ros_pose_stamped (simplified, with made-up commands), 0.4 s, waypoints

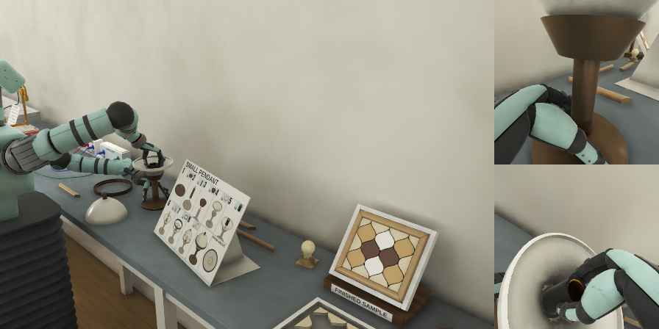R 539 -177 175, 0 0 -100, 94 -34 0, 31, tips 12 16 104, 18 60 106, 4 60 105. L 537 -179 27, -33 -70 -64, -86 49 -9, 81, tips 15 9 102, 18 -89 104, 3 -90 105. Base. Camera -429 -1727 845, 65 67 -35, 72 -70 0
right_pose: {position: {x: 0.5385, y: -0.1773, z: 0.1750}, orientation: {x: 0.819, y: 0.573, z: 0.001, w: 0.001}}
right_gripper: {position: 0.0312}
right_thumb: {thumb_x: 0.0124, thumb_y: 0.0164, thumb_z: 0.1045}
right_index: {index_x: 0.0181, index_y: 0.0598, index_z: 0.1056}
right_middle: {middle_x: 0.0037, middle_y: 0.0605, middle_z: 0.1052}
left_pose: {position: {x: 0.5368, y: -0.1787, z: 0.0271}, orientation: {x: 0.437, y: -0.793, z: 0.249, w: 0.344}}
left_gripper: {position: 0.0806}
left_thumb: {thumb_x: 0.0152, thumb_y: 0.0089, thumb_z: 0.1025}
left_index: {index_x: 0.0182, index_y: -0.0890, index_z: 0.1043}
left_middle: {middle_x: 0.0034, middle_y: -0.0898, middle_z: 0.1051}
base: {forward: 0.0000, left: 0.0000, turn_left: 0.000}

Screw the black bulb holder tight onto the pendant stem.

right_pose: {position: {x: 0.5402, y: -0.1778, z: 0.1744}, orientation: {x: 0.983, y: 0.183, z: 0.001, w: 0.000}}
right_gripper: {position: 0.0166}
right_thumb: {thumb_x: 0.0145, thumb_y: 0.0264, thumb_z: 0.1024}
right_index: {index_x: 0.0171, index_y: 0.0518, index_z: 0.1036}
right_middle: {middle_x: 0.0037, middle_y: 0.0565, middle_z: 0.1042}
left_pose: {position: {x: 0.5364, y: -0.1777, z: 0.0207}, orientation: {x: 0.440, y: -0.793, z: 0.243, w: 0.345}}
left_gripper: {position: 0.0709}
left_thumb: {thumb_x: 0.0101, thumb_y: 0.0057, thumb_z: 0.1028}
left_index: {index_x: 0.0182, index_y: -0.0891, index_z: 0.1046}
left_middle: {middle_x: -0.0015, middle_y: -0.0826, middle_z: 0.1071}
base: {forward: 0.0000, left: 0.0002, turn_left: 0.000}
